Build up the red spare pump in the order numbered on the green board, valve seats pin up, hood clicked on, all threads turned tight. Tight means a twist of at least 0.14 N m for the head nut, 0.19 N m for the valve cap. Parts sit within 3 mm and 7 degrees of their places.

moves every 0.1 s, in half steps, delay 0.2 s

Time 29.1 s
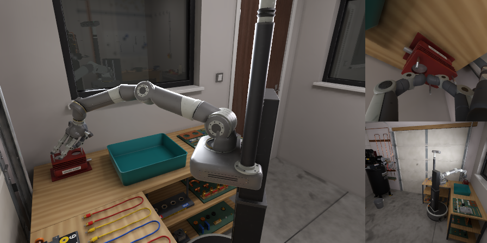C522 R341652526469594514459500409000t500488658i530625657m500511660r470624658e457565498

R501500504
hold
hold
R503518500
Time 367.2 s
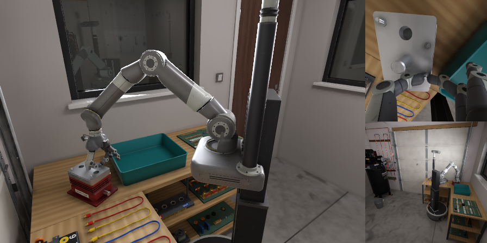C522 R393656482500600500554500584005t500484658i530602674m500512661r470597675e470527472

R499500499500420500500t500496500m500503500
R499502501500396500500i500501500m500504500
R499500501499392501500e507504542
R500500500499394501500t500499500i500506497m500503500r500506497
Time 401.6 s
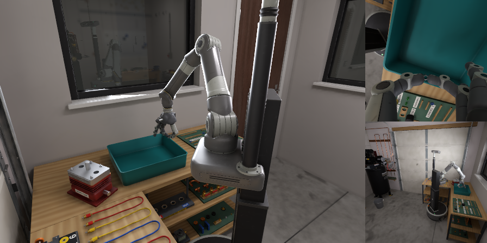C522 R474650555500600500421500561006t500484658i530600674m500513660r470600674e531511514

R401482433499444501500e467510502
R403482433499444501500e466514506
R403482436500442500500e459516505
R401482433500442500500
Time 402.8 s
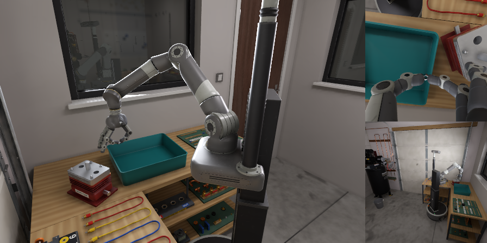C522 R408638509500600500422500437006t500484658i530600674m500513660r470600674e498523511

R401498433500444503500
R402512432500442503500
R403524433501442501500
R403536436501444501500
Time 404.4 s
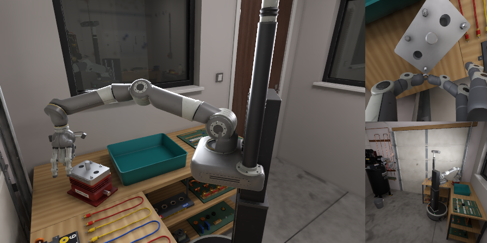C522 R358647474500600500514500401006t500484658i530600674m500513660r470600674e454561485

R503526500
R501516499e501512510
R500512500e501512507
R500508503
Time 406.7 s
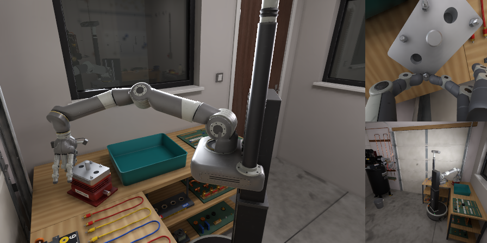C522 R358656475500600500514500401012t500481658i530614665m500516660r470617664e454565487

Rt500505500m500495500
Rt500499500m500495500
Rt500500499m500497498
R500500500t500503498i500495504m500494496r500501499
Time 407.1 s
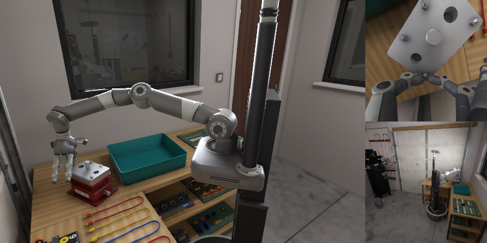C522 R358656474500600500514500401006t500484658i530624657m500514661r470620661e453565487

Rt500503498i500493506m500496497r500499501
Rt500504498i500492506m500495498r500498502
R500500500500506500500t500505498i500492506m500494497r500498502
R500500500500542500500t500505497i500492506r500496503
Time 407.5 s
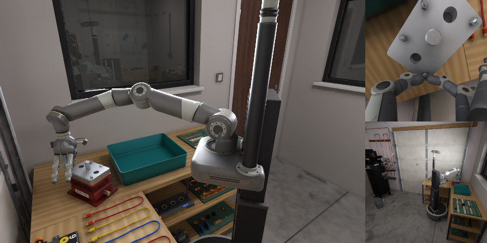C522 R358656474500600500514500401005t500483658i530621660m500512660r470619662e453565486

R499500501500578500500t500506497i500492505m500492496r500495503
R500500500500592500500i500492505m500491496r500496503e498484480
R499500501500596500500i500492505m500490495r500498501
R499500501500598500500t500507496i500492504r500499500
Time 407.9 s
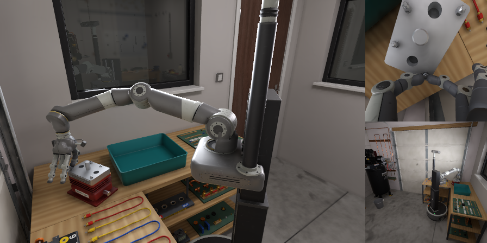C522 R358656474501600500483500401005t500484658i530611667m500513660r470613667e453565486

R499500501500598500500i500492504
R499500501501596501500i500492504r500502499
R499500501501596501500
R499500501500596500500
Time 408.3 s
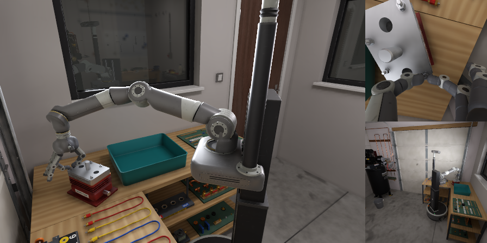C522 R358656474501600500420500440005t500484658i530601673m500512660r470604673e453562482

R499500501500596500500i500498501r500502498
R500500500500596500500
R500500500500596500500
R500500500500596500500
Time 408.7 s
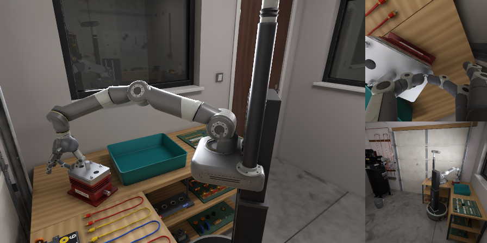C522 R358656475500600500401500511005t500484658i530596675m500512660r470607671e453561480

R500500500500596500500
R500500500500596500500
R500500500500596500500
R500500500501580499500t500504498m500494497r500504498
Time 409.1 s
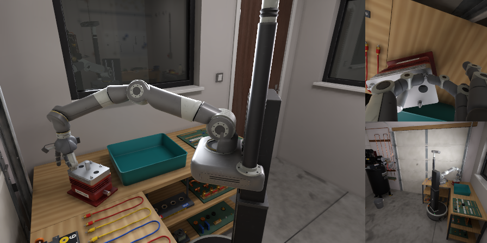C522 R358656475500600500435500576005t500484658i530596676m500512660r470602674e453559477

R500500500501540499500t500501500m500499500r500501500
R499500499501492501500t500499500m500501500e501498507
R497500500500444500500t500497500m500503500
R500502500500414500500t500496500m500504500
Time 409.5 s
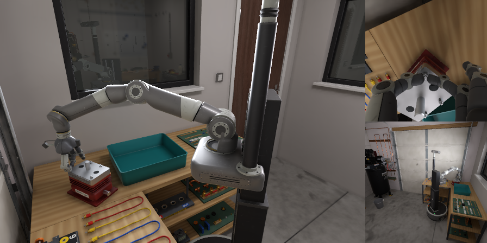C522 R358656475500600500485500599005t500484658i530596676m500512660r470604673e452558475

R500502500500404500500i500502499m500504500r500503498
R500498500500404500500t500499500i500513493r500509494
R500500500500404500500i500519489r500511493
R500500500500404500500i500520488r500517488
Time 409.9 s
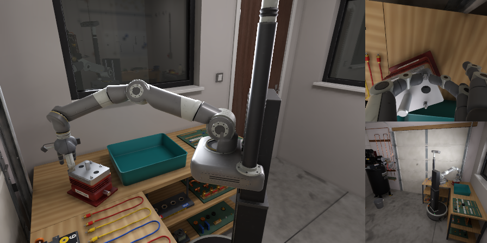C522 R358656475500600500434500575012t500481659i530596676m500516661r470601675e453559477

R500500500500404500500i500516489r500513491
R501500499500404500500i500510492r500514488e500508516
R501500499500404500500t500500499i500506495r500511491
R500500500500404500500i500504497r500509492
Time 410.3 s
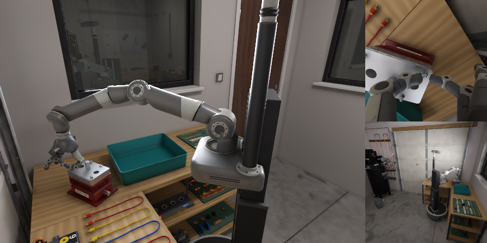C522 R357656475500600500400500510013t500480658i530618663m500517661r470613667e453560479

R501500499500404500500r500505496
R501500499500404500500r500504496
R500500500500404500500
R500500500500406500500t500501500m500498499r500502498
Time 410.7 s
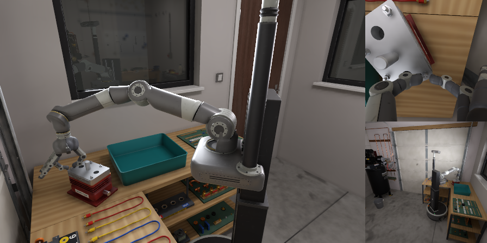C522 R358656474500600500421500439013t500481658i530625657m500517661r470622660e453561482

R501500499500406500500t500505500i500501499m500494499
R501500501501406499500e502510509
R500500500500430500500m500495500
R500500500500470500500t500499500m500499500
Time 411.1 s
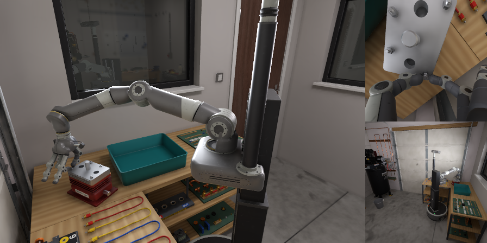C522 R358656474500600500483500401010t500482658i530624658m500515660r470625657e453562483

Rt500501499i500500499m500496498r500498502
Rt500503497i500497503m500493495r500493506
Ri500494505m500493496r500493506
Rt500505497i500493505m500491495r500492506
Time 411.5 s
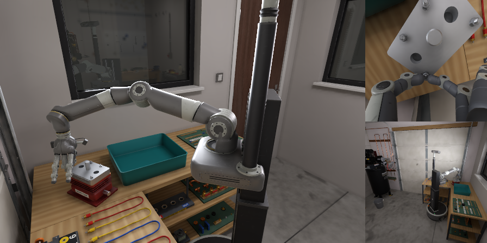C522 R358656474500600500515500401006t500483658i530622659m500513660r470624657e453563484

R500500500500510500500t500506497i500493506r500492506
R500500500500546500500i500492506m500490495r500492506
R499500501500580500500i500492505r500492505
R500500500500594500500i500493504r500492505
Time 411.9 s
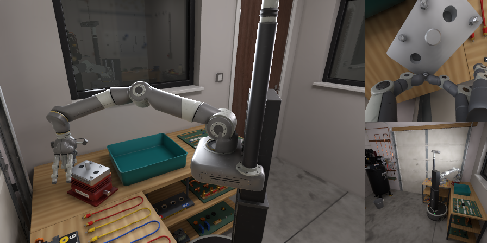C522 R358656474500600500512500401006t500483658i530614666m500512660r470615665e453563484

R500500500500596500500r500492505
R500500500500596500500i500494503r500492505
R500500500500598500500i500493504r500493504e500498497
R500500500500598500500
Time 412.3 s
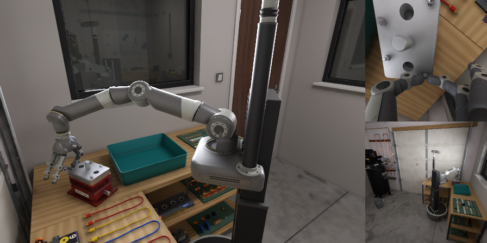C522 R358656474500600500446500416005t500484658i530605671m500512660r470606671e453562482

R500500500500596500500i500495502
R500500500500596500500i500497501r500498501
R500500500500596500500
R500500500500596500500i500497501r500498501
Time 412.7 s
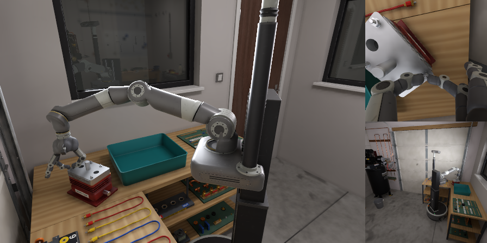C522 R358656475500600500403500476005t500483658i530598675m500512660r470599675e453561480

R500500500500596500500
R500500500501596501500e500494497
R500500500501596501500
R500500500500596500500
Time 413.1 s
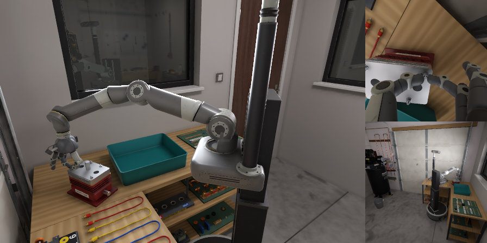C522 R358656475500600500413501548005t500483658i530595676m500512660r470597676e453560478

R500500500500596500500
R500500500500576500500t500503498m500495497
R499500499500536500500t500501500m500499500
R497500500500488500500t500498500m500501500
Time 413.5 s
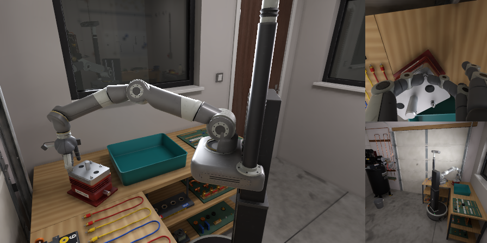C522 R358656475500600500469500595005t500483658i530594676m500512660r470597676e453558476

R497500500500440500500t500497500m500503500
R500502500500412500500t500496500m500503500
R500500500500404500500t500498500i500507497m500504500r500506497
R501500501500404500500i500516491r500516491
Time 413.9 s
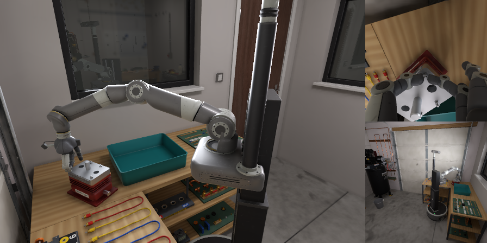C522 R358656475500600500456500590009t500482658i530594676m500514660r470597676e453559476

R500500500500404500500i500517491r500516490e503506516
R500500500500404500500i500516490r500513491
R500498500500404500500i500514490r500506495
R500500497500404500500i500512491r500508494
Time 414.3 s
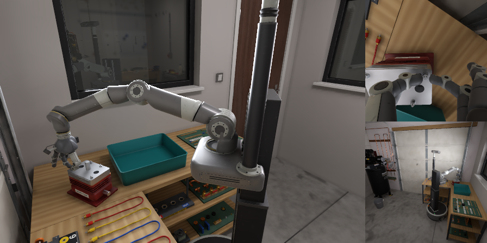C522 R358656475500600500410500544013t500480658i530607670m500517660r470611668e453560479

R501500499500404500500i500509493r500507495
R500500500500404500500r500506495
R500500500500404500500r500505495
R501500499500404500500r500507494e501508513
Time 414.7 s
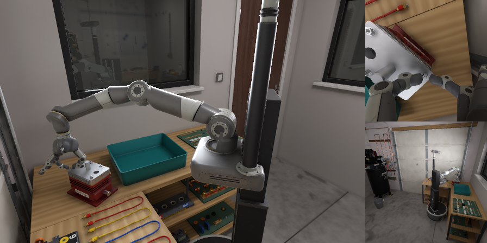C522 R358656474500600500404500471013t500480658i530623658m500517660r470616664e453561480

R501500499500404500500r500507494
R500500500500404500500t500502500m500498500
R500500500500406500500t500505500m500495500
R501500499500408500500m500495500
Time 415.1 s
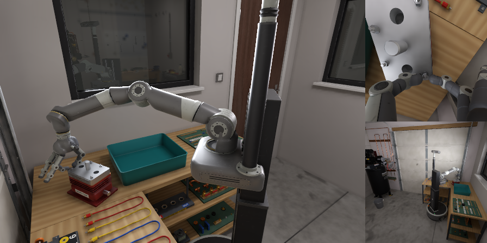C522 R358656474500600500450500413013t500480658i530625657m500517660r470624658e453562483

R503500500500434500500t500504500m500495500
Rt500499500m500495500
R500500500500526500500t500500499m500497498r500501499
R499502501500570500500t500503497i500497503m500494496r500499501
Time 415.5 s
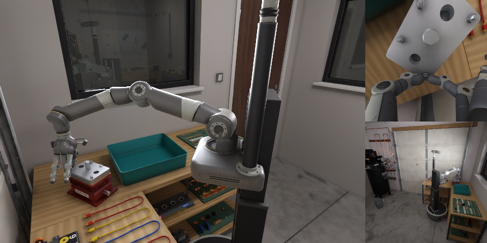C522 R358656474500600500512500401006t500484658i530625657m500513661r470623659e453563484

R499502501500592500500t500506496i500492507m500491494r500494505e497500497
R499500501500596500500i500491508m500491495r500491507
R499500501500596500500t500506497i500491507r500491507
R499500501500596500500i500491506r500492506
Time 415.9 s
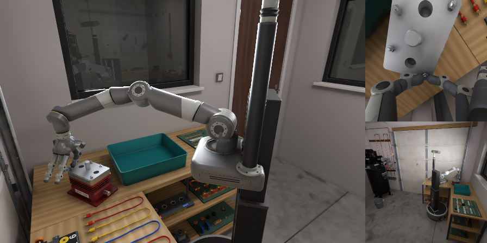C522 R358656474500600500470500405006t500483658i530622660m500512660r470621661e453562483

R499500501500596500500i500493505r500492505
R499500501500596500500i500492505r500494504e499500496
R499500501500598500500i500492505r500495503
R501500501500596500500r500495503
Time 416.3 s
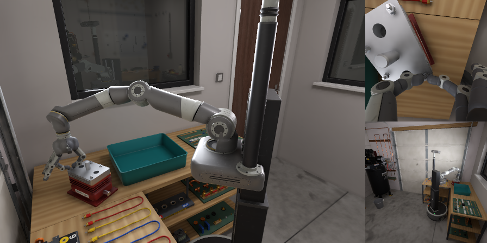C522 R358656474500600500413500451005t500483658i530611668m500512660r470610669e453561481

R501500501500596500500i500495503
R500500500500596500500
R500500500500596500500i500497501r500497501
R500500500500596500500
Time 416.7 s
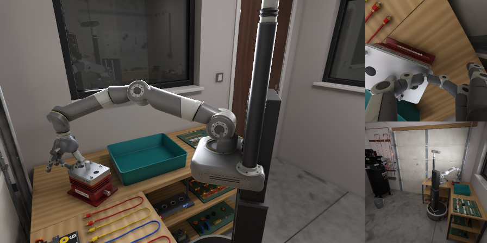C522 R358656475500600500403500524005t500483658i530603673m500512660r470604673e453560479

R500500500500596500500i500498501r500497501e500496494
R500500500501596499500i500496502r500496502
R500500500501590499500r500495502
R500500500501554501500
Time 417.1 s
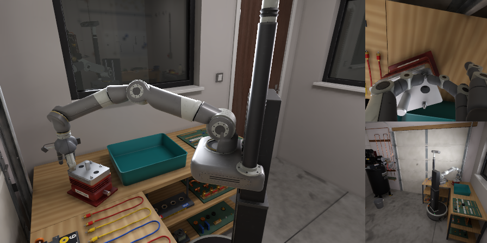C522 R358656475500600500445500584005t500483658i530600674m500512660r470600674e453559477

hold
R500500500500502500500
hold
hold
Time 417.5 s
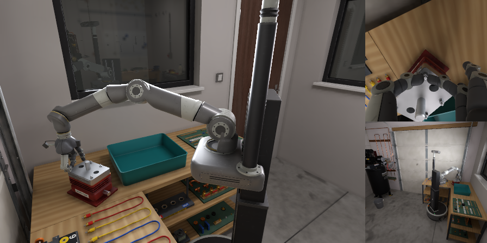C522 R358656475500600500486500599005t500483658i530596676m500512660r470595676e453558475

R499500499500496500500t500505497i500499500m500493496
R499500499500490500500t500502499m500497499
R499500499500456500500t500499500i500501500m500501500
R499500499500420500500t500497500i500501500m500502500
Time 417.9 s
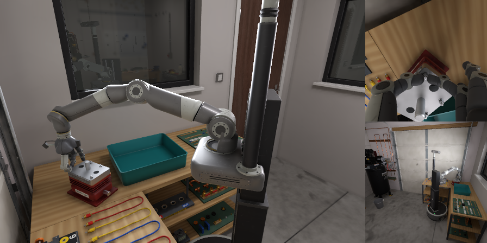C522 R358656475500600500484500599005t500483658i530595676m500512660r470595676e453558475

R500500500500406500500t500496500m500504500
R500500500500404500500t500498500
R500500500500404500500i500509495m500503500r500510495e499508517
R500500500500404500500i500516491r500519489
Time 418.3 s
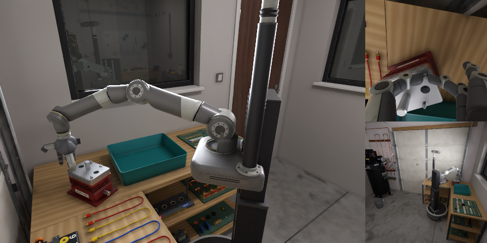C522 R358656475500600500425500566011t500480658i530596676m500515660r470595676e453559477

R500500500500404500500i500520487r500520488
R500500497500404500500i500518487r500518488
R500500500500404500500r500511492
R500500500500404500500i500508493r500508494
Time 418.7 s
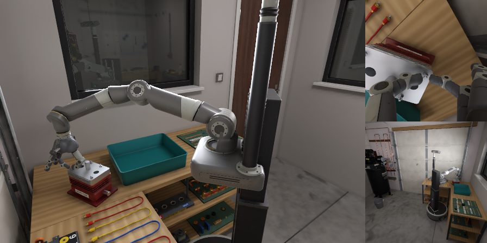C522 R358656475500600500400500506013t500480658i530613666m500517660r470614666e453560480

R501500501500404500500
R501500499500404500500e499510511
R501500499501404499500i500502499r500501499
R500500500500406500500r500501499
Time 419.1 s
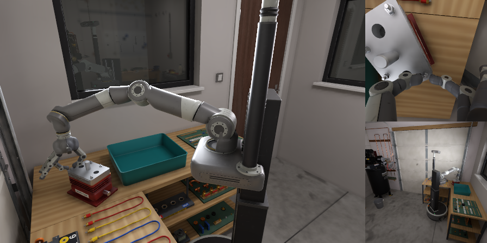C522 R358656475500600500423500436013t500480658i530623658m500517660r470623658e453561481

R500498500500406500500t500505500m500495500
R503500500500404500500
R501500499500420500500t500505500m500495500
R500500500500460500500t500499500m500498500
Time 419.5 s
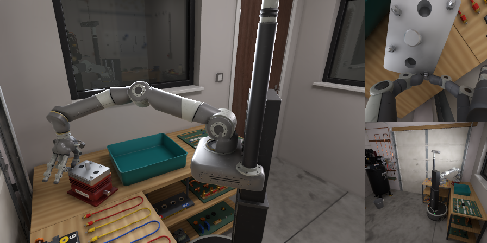C522 R358656474500600500487500401009t500482658i530625657m500515660r470624657e453562483

R500500500500506500500t500501499i500499501m500496498r500499501
R500502500500554500500t500503497i500496504m500493496r500494505e497502500
R499500501500586500500t500505496i500492507m500490494r500493506
R499500501500596500500i500491507r500493506
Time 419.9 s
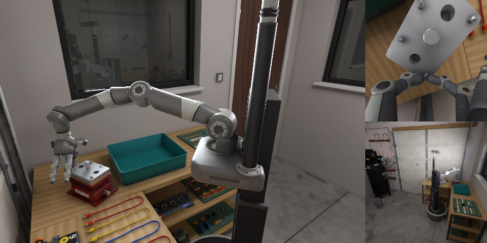C522 R358656474500600500504500400006t500483658i530624657m500513661r470624657e453562484

R500500500500596500500t500506497i500492507r500492506
R500500500500596500500i500492506r500492506
R499500501500596500500i500492505r500492506e499500496
R499500501500596500500i500492505r500492505
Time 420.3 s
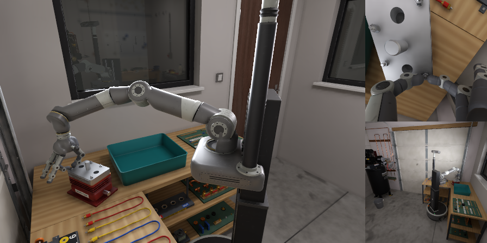C522 R358656474500600500435500424006t500483658i530614666m500513660r470615665e453562482

R499500501500596500500i500493504r500493504
R500500500500596500500i500493504r500496502
R500500500500596500500i500493504r500495503
R500500503500596500500t500507496i500494503r500494503
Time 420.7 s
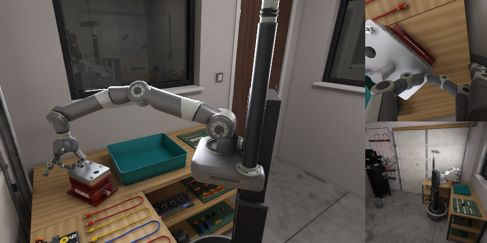C522 R358656475500600500401500488006t500483658i530605671m500513660r470605671e453561480

R501500501500596500500e499496496
R501500501500596500500i500497501
R500500500500598500500i500497501r500496501
R500500500500596500500
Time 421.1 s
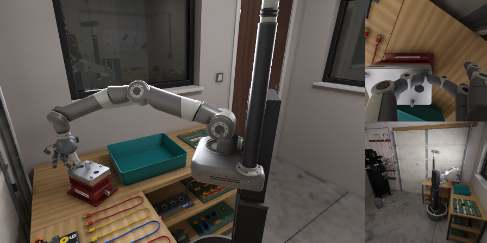C522 R358656475500600500419500559005t500483658i530598675m500512660r470599675e453560478

R500500500500596500500t500506497i500498501m500491496r500497501
R500500500500570500500t500503498i500499500m500496498r500501500
Rt500499500i500501500m500501500r500502499
R500500500500476500500t500498500m500502500
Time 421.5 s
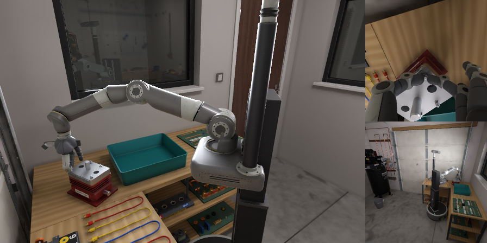C522 R358656475500600499479500598005t500483658i530596676m500512660r470596676e453559476

R500500500500432500500t500497500m500503500
R500500500500410500500i500502499m500504500r500503499e500508516
R500500500500404500500i500514492r500512494
R500500500500404500500i500517490r500516491
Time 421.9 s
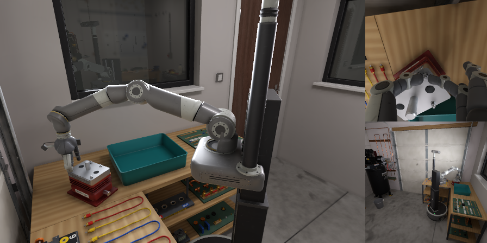C522 R358656475500600500453500588009t500482658i530597676m500514660r470597675e453559476

R499500499500404500500i500516490r500516490
R499500499500404500500i500514489r500515489
R500500500500404500500i500511491r500511491
R501500499500404500500i500508493r500507494
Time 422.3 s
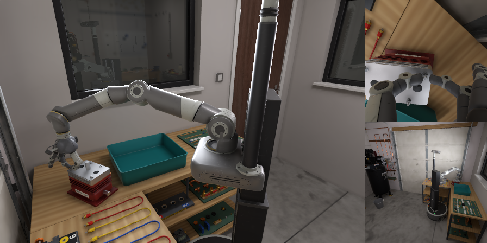C522 R358656475500600500405500532013t500481658i530614666m500517660r470615665e453560479

R501500499500404500500i500505496r500504497e502508514
R500500500500404500500r500502498
R500500503500404500500
R501498499500404500500
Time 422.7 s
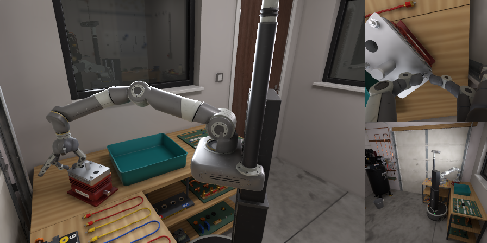C522 R358656474500600500409500459013t500480658i530624657m500517660r470624657e453561481

R501500499500406500500
R500500500500404500500t500504500m500497500
R500500500500404500500t500505500m500495500
R501500499500410500500t500505500m500495500
